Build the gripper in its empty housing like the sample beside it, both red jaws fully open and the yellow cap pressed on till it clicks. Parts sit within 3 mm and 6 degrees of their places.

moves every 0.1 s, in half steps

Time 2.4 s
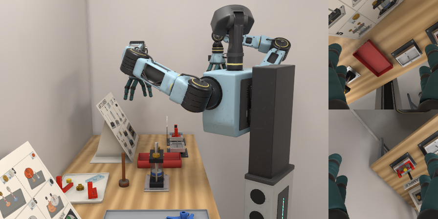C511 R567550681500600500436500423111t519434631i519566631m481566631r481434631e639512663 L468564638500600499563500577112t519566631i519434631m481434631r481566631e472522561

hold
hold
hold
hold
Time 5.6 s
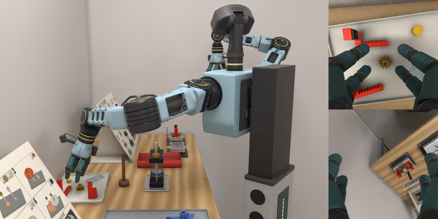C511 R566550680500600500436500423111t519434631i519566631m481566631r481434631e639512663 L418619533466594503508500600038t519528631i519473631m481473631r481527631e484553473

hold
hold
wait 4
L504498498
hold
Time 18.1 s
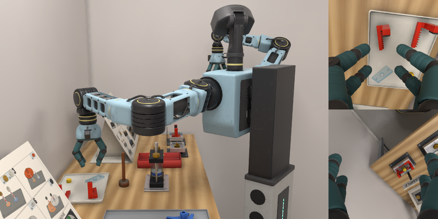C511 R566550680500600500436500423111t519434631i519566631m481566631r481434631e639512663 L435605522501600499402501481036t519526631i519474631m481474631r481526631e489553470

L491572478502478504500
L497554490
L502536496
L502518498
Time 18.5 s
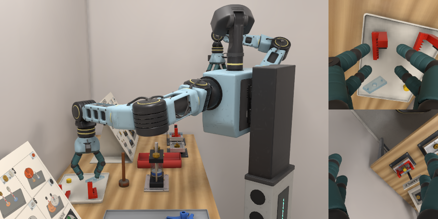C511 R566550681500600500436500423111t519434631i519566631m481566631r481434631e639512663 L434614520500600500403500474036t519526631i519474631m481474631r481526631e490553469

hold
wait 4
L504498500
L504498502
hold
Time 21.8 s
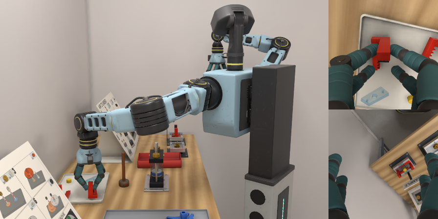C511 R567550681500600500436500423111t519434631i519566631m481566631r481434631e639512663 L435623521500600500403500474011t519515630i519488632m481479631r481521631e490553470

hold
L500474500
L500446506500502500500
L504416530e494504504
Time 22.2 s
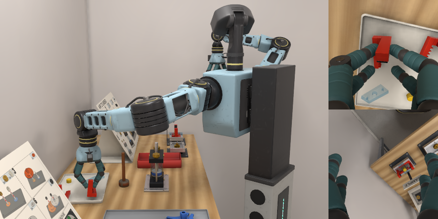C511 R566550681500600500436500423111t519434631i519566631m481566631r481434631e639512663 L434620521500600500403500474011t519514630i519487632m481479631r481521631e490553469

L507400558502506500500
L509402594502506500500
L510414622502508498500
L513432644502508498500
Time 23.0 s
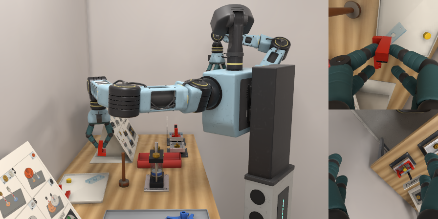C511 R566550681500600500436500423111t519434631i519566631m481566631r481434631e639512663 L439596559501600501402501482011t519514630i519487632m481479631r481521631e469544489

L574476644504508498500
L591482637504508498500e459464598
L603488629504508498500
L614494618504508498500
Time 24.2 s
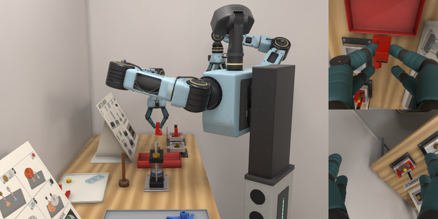C511 R567550681500600500436500423111t519434631i519566631m481566631r481434631e639512663 L494594618504600503400504495011t519514630i519487632m481479631r481521631e461532546

L617534588504506496500
L598548573504506496500
L575560554506506498500
L548564532
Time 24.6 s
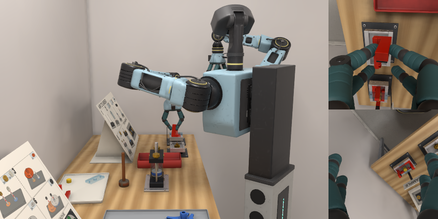C511 R567550681500600500436500423111t519434631i519566631m481566631r481434631e639512663 L511601632506600503400506499011t519514630i519487632m481479631r481521631e469535565

L525560517
L510548505
L502532500
L500518498
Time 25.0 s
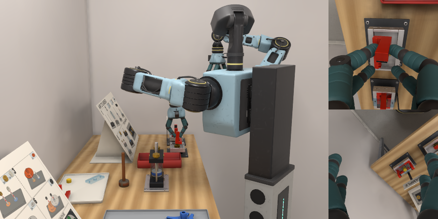C511 R567550681500600500436500423111t519434631i519566631m481566631r481434631e639512663 L514610634506600505400506500011t519514630i519487632m481479631r481521631e470539568

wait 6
L500498496
hold
hold
hold
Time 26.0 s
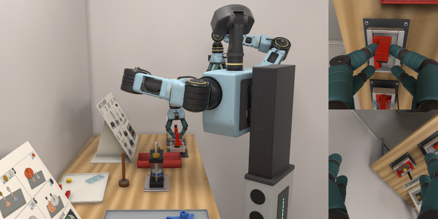C511 R567550681500600500436500423111t519434631i519566631m481566631r481434631e639512663 L514611634506600505400506500011t519514630i519487632m481479631r481521631e470540568

L500500496500502498500
L498504496500502494500
L498508498499502490500
L498510498499500486500
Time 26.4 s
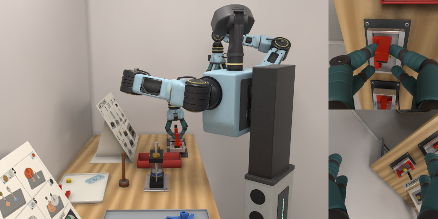C511 R567550681500600500436500423111t519434631i519566631m481566631r481434631e639512663 L514612634510599505400510501011t519514630i519487632m481479631r481521631e470541567

L498512498499502484500
L498512496
L500512496
L500510496500500498500
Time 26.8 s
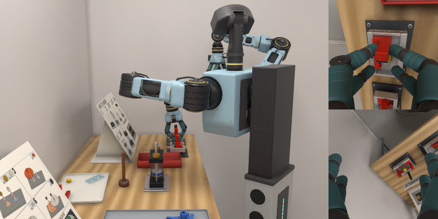C511 R567550681500600500436500423111t519434631i519566631m481566631r481434631e639512663 L513614634516599504401516501011t519514630i519487632m481479631r481521631e468544566

L500510498
L500510498
L500510498
L502510496
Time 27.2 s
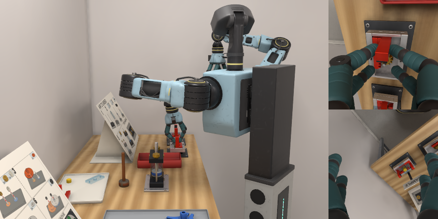C511 R567550681500600500436500423111t519434631i519566631m481566631r481434631e639512663 L513616634516599504401516501011t519514630i519487632m481479631r481521631e468545566

L502510496
hold
hold
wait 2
Lt500500501i500501500
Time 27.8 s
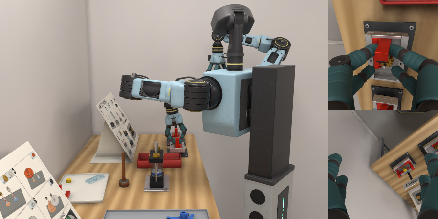C511 R567550681500600500436500423111t519434631i519566631m481566631r481434631e639512663 L514617634516599504401516501011t519514630i519487632m481479631r481521631e468546566

L500496498t499500500i500500499
Lt500502500i500498500m500498500r500502500
L500492498t500504499i500497499m500495500r500505500
L500474496t500504500i500496500m500496500r500504500
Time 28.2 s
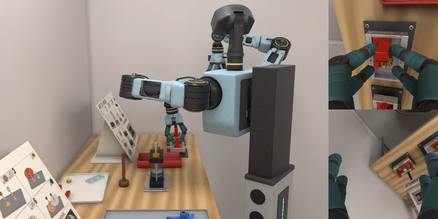C511 R567550681500600500436500423111t519434631i519566631m481566631r481434631e639512663 L514616634516599504401516501016t518517630i519485632m481478631r481522631e469545566

L493454490500496500500t500503500i500496500m500499500r500501500
L470446465500486502500t500503501i500492500e480466463
L443450439500474502500t500503501i500493499e464460428
L415460410498462504500t500503501i500495499
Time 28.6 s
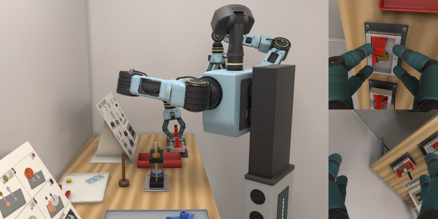C511 R567550681500600500436500423111t519434631i519566631m481566631r481434631e639512663 L511610632515599505401515497025t518520630i519479632m481476631r481524631e465540561

L398468393498456504500i500498499
L390474384496452504500t500502500
L388476380496452502500
L388478380494450502500
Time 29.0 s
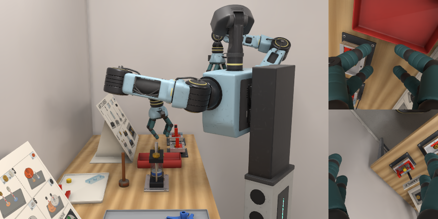C511 R567550681500600500436500423111t519434631i519566631m481566631r481434631e639512663 L492604612511599508406513469031t518523631i519476631m481477631r481523631e458537537

L388480380494450504500
L388482378494450504500
L390486378494450504500
L391488373494452502500e535516366
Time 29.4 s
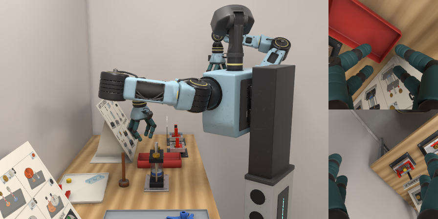C511 R567550681500600500436500423111t519434631i519566631m481566631r481434631e639512663 L476601595507599509416511447032t518524631i519476631m481477631r481523631e460538512

L393494371492452502500
L395498371492450502500
L399502369492450502500
L401506367492450502500
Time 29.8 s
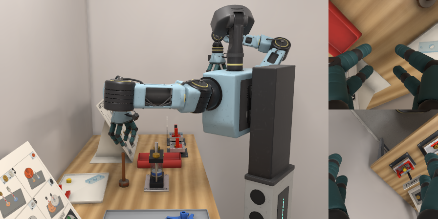C511 R567550681500600500436500423111t519434631i519566631m481566631r481434631e639512663 L458600574504600508434509425032t518524631i519476631m481477631r481523631e467543492

L403510365492450502500
L407516363492450502500
L409518363492450502500
L411520360492450502500
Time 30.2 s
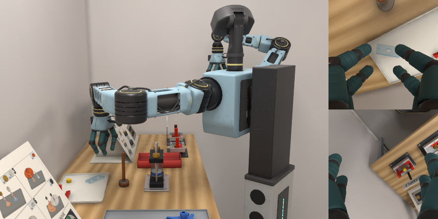C511 R567550681500600500436500423111t519434631i519566631m481566631r481434631e639512663 L440602549502600506461506408032t518524631i519476631m481477631r481523631e477549479

L411520360492450502500
L413522364492452502500
L417524372492456500500
L428524386494460500500
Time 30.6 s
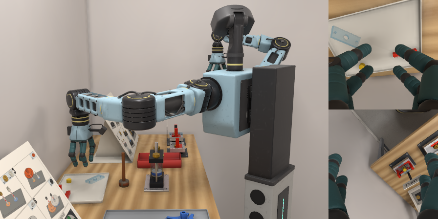C511 R567550680500600500436500423111t519434631i519566631m481566631r481434631e639512663 L425606527500600503487503401032t518524631i519476631m481477631r481523631e482551475

L439524401494464500500
L452524422496470502500
L465526444496478502500
L480524465
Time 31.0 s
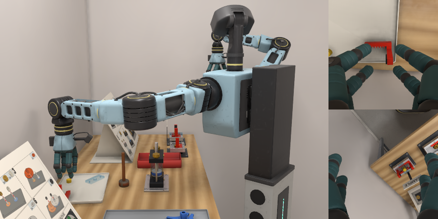C511 R566550680500600500436500423111t519434631i519566631m481566631r481434631e639512663 L416610513501600501505501400032t518524631i519476631m481477631r481523631e483551474

L491522482
L498514494
hold
hold
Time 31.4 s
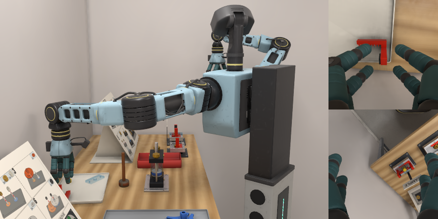C511 R566550680500600500436500423111t519434631i519566631m481566631r481434631e639512663 L415613511500600501508501400032t518524631i519476631m481477631r481523631e482551475

hold
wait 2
L504498500500498500500
L504498502
hold
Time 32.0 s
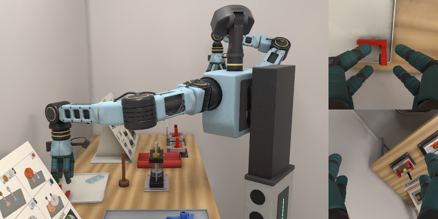C511 R566550680500600500436500423111t519434631i519566631m481566631r481434631e639512663 L415613511500600500508500400032t518524631i519476631m481477631r481523631e482551475

hold
hold
L504522500
L504542500
L506552500
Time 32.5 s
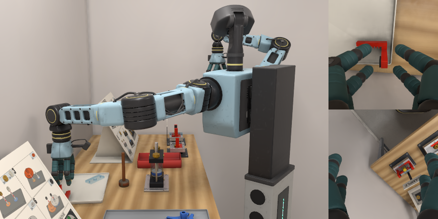C511 R567550680500600500436500423111t519434631i519566631m481566631r481434631e639512663 L415616511500600500508500400032t518524631i519476631m481477631r481523631e482551475

L504542500
L504526500
L502512500
hold
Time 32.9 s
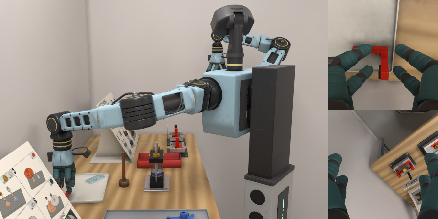C511 R566550680500600500436500423111t519434631i519566631m481566631r481434631e639512663 L416622511500600500508500400032t518524631i519476631m481477631r481523631e481551475

hold
hold
Lm500508500r500492500
Lm500508501r500492501
Lm500508500r500492500
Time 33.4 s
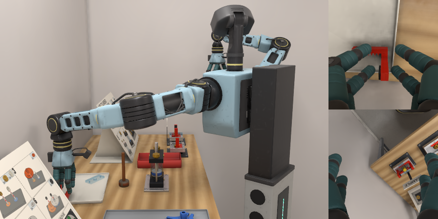C511 R566550680500600500436500423111t519434631i519566631m481566631r481434631e639512663 L416622511500600500508500400032t518524631i519476631m481481631r481519631e481551475

Lm500508500r500492500
hold
Lr500493499
Lm500506499r500491498
Lm500509497r500489497
Lm500511496r500488496
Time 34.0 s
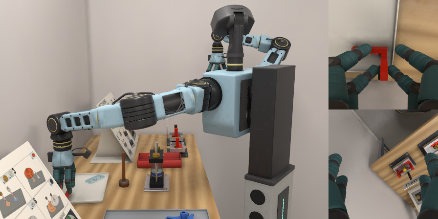C511 R567550680500600500436500423111t519434631i519566631m481566631r481434631e639512663 L416622511500600500509500400032t518524631i519476631m481486632r481513632e481551475

Lm500513495r500486495
Lm500515494r500485494
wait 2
L504480504500504500500
L509462512500512500500
L524454537500526500500
L539458564500544500500
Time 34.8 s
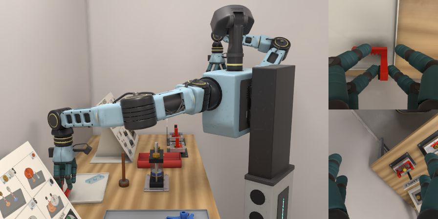C511 R566550680500600500436500423111t519434631i519566631m481566631r481434631e639512663 L417618513500600500503500400032t518524631i519476631m481487632r481513632e482551475

L559462595500562500500
L572466616500576498500
L581468632500584498500
L585470638500588498500
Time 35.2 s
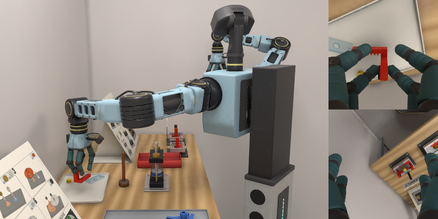C511 R567550680500600500436500423111t519434631i519566631m481566631r481434631e639512663 L427612531500600500464500407032t518524631i519476631m481487632r481513632e480550476

L585472640500590498500
L587472640500590498500
L587472640500590498500e444480573
Re500498500 L587472640502590498500e440474583
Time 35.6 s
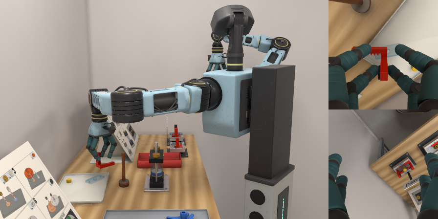C511 R567550681500600500436500423111t519434631i519566631m481566631r481434631e639512663 L439608551500600499427499432032t518524631i519476631m481487632r481513632e472548485

L587472640502590498500e441472595
L587474638500590498500e444468609
L587474638500590498500
L587476640500590498500
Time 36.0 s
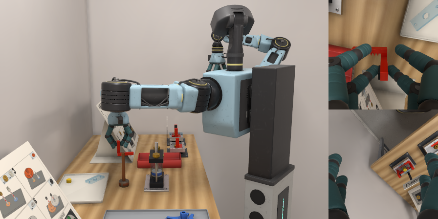C511 R567550681500600500436500423111t519434631i519566631m481566631r481434631e639512663 L454603577500600498401499483032t518524631i519476631m481487632r481513632e462543503

L589478640502590498500
L593482637502590498500
L597486635502590498500
L601490633502590498500e506488650
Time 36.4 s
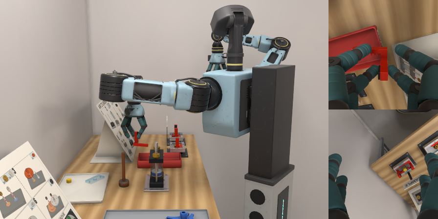C511 R567550681500600500436500423111t519434631i519566631m481566631r481434631e639512663 L469600600499600497406500534032t518524631i519476631m481487632r481513632e457540526

L603496631502590500500e520492651
L607500629502590500500e534494648
L609506627502590500500
L610512622502590500500
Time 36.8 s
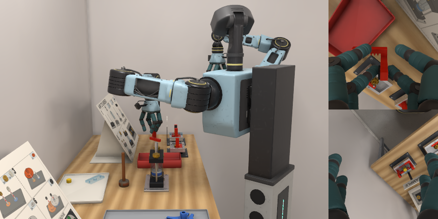C511 R567550681500600500436500423111t519434631i519566631m481566631r481434631e639512663 L485600622498600497435501576032t518524631i519476631m481487632r481513632e462539552

L608516615502586500500
L602520607504580500500
L589520592504572500500
L574522576504560500500
